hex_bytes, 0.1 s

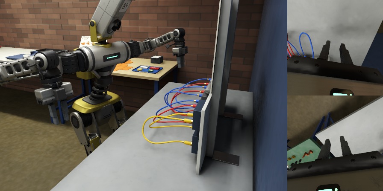R -295 363 697, 11 99 -8, 65 -1 76, 29. L 243 362 1436, 10 99 -9, 65 1 76, 29. Base. Camera 569, -1 37 93, 100 1 0

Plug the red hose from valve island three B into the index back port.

done
